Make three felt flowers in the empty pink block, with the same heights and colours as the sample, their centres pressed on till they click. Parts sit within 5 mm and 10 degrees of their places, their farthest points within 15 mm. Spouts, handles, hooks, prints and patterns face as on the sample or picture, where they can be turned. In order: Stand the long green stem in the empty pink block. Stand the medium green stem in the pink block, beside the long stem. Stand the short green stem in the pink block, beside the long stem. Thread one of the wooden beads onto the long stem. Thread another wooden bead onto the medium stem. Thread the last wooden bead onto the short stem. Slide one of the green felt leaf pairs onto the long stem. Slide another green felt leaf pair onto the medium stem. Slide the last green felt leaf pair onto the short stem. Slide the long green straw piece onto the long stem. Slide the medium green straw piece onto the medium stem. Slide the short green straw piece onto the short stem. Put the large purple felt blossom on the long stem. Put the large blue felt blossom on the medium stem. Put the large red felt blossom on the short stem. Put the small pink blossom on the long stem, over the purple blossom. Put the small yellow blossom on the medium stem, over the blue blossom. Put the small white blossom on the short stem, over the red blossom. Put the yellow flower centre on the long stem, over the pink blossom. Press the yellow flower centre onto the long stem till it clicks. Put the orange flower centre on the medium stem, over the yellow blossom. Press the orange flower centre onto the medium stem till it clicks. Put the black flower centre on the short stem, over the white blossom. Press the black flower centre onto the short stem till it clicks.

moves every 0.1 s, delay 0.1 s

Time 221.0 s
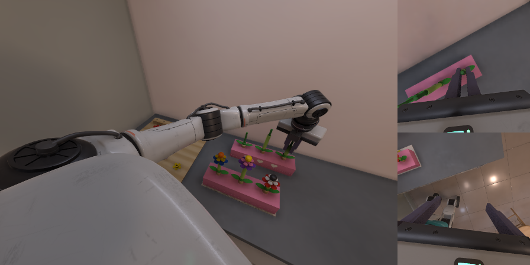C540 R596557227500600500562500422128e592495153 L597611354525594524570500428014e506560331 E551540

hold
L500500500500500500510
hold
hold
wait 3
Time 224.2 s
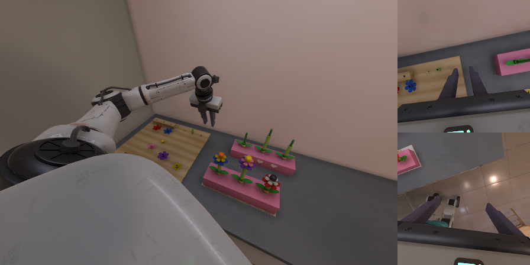C540 R596557227500600500562500422128e592495153 L512607395517594530589499454031e433554345 E551540

L463527523500497500500
L466525521501497500500
L473523518
L482519513500498501500
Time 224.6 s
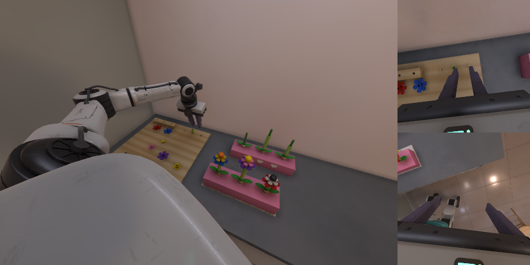C540 R596557227500600500562500422128e592495152 L496618405515594531591499458031e424551342 E551540

L490514508
L496508504
L499503502
hold
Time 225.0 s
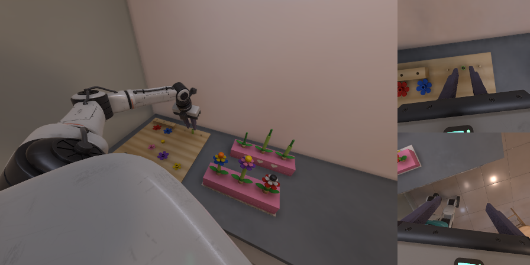C540 R596557227500600500562500422128e592495153 L491624409514594531592500460031e423552341 E551540

hold
hold
L501507501
L502513502
L502517504
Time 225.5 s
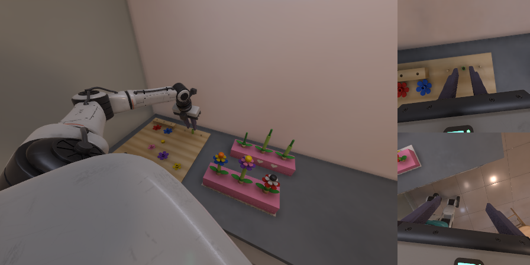C540 R596557227500600500562500422128e592495153 L491626410514594532592500460031e424553341 E551540

L502515505500500500497
L501512504
L501508503
L500504502500500500497
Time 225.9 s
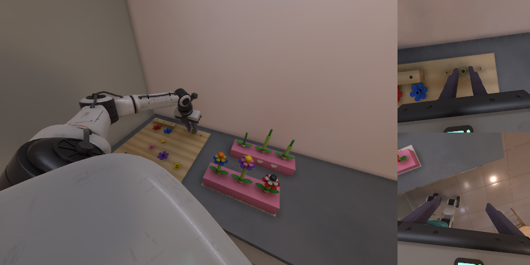C540 R596557227500600500562500422128e592495153 L492632412514594531592500460028e426556342 E551540

hold
L501499500500500500497
hold
L500500500500500500497
